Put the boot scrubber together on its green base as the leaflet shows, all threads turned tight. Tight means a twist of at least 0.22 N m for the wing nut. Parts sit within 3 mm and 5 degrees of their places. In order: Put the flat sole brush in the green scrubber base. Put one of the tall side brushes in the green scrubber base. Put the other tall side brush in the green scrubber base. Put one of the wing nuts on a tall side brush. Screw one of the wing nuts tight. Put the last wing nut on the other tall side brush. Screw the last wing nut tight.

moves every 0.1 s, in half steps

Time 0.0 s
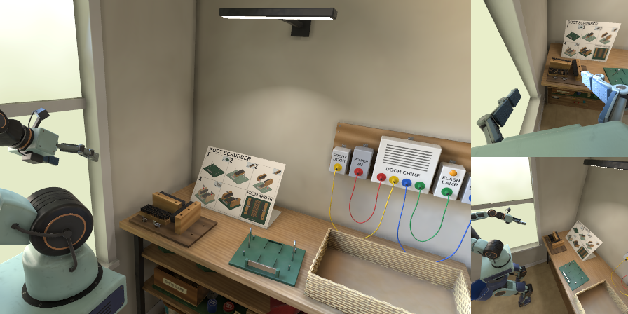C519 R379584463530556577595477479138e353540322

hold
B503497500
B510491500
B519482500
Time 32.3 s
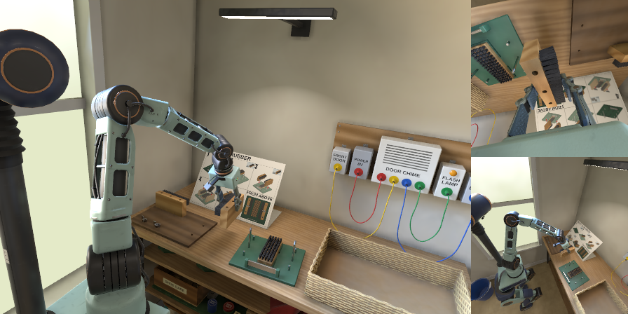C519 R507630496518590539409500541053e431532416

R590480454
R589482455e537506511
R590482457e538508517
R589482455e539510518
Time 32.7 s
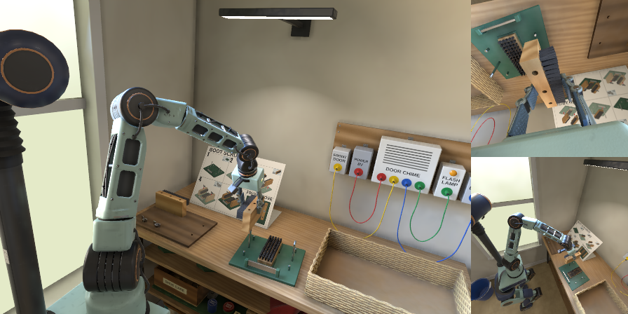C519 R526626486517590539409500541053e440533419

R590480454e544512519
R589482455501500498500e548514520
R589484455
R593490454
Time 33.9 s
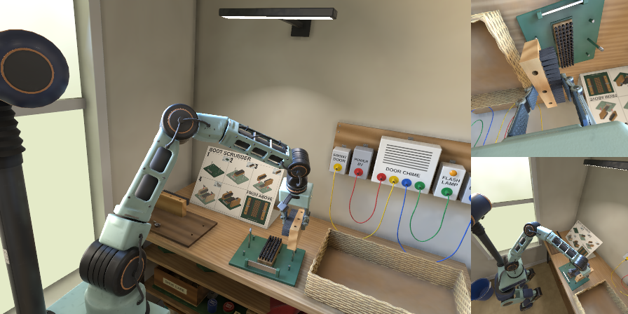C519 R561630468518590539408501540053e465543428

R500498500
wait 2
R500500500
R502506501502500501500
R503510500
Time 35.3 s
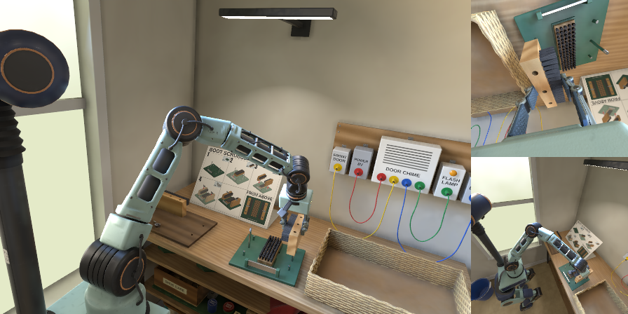C519 R562636469518590539408500540053e467544429

hold
hold
R501518498
R500540497
R498554499
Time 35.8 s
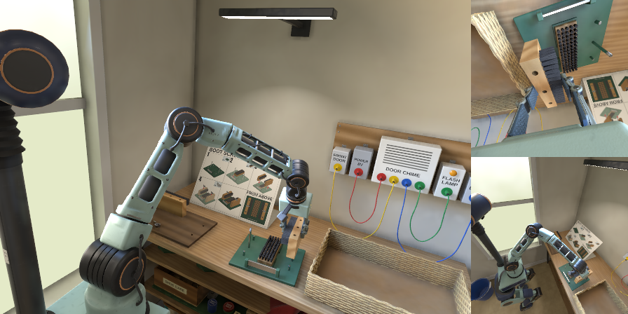C519 R562640468518590539408500540053e468545430

R498554499
R500544497
R500532497
R498524499e506512512
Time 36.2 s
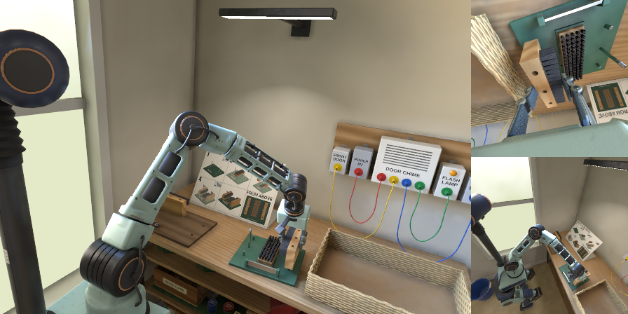C519 R562650468518590540408500540053e471547432

R500522500
R500520500
R498520499
hold
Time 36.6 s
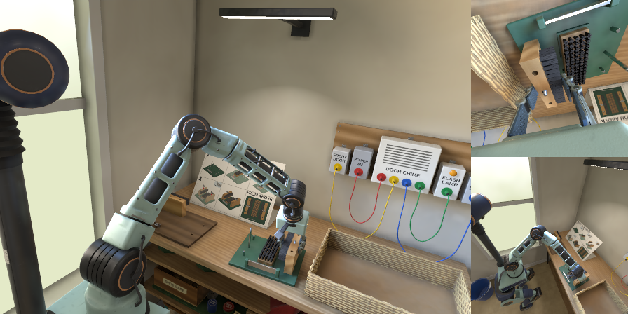C519 R562655468518590539408500540053e472550434

hold
R500498500
hold
R500500500500500500513
hold
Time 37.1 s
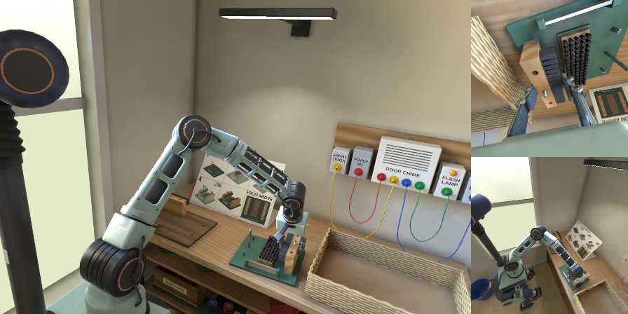C519 R562655468518590539408500540058e472550434

hold
hold
hold
hold
R500474500
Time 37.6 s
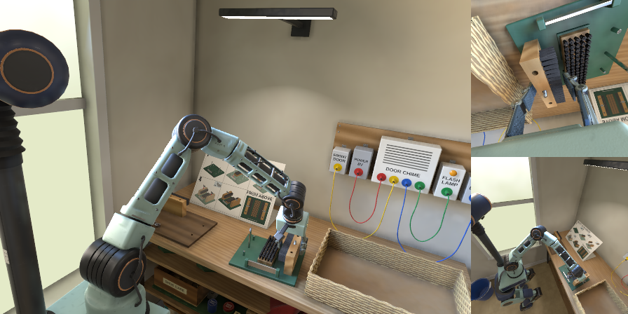C519 R562655468517590539408500540066e472550434

R499446502
R493432502500490500500
R483430512500480500500
R458446531500472500500
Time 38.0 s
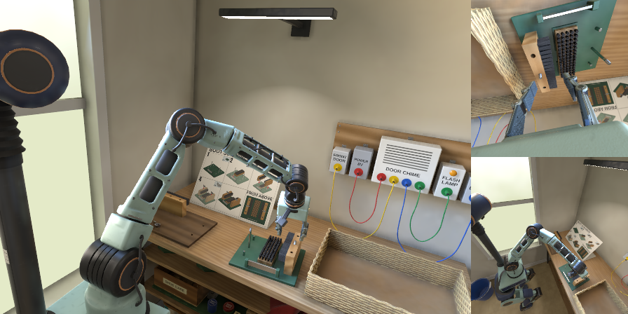C519 R559640470514590541405501531066e469545430

R430464549500466500500e468482492
R417480557500470503500e461484497
R413486559500474503500e460482496
R414492557500478500500e459482493
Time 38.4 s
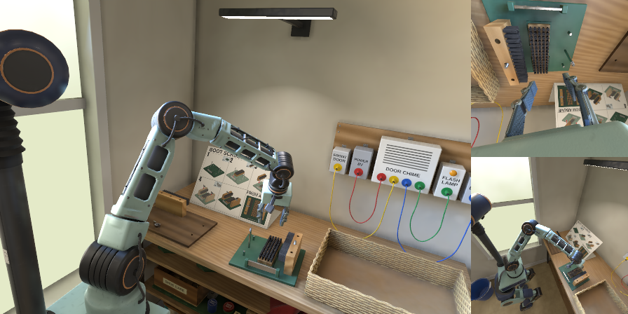C519 R541636482504590543400500510066e461541428

R413494561500480500500e459486493
R416496558500478500500e467490497
R413496559502474501500e471492498
R413496559502474501500
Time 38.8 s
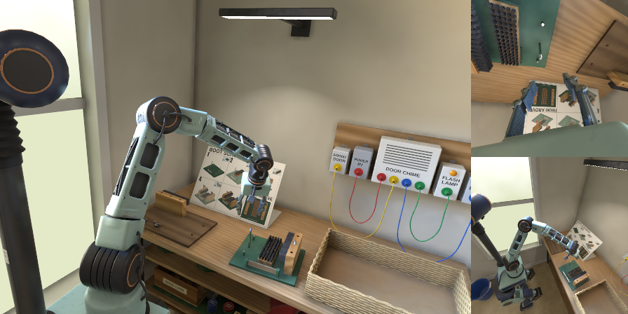C519 R522635495497590543400500492066e453538427

R416498558500474500500
R417496557500472500500
R414496557500472503500
R416496558500472503500
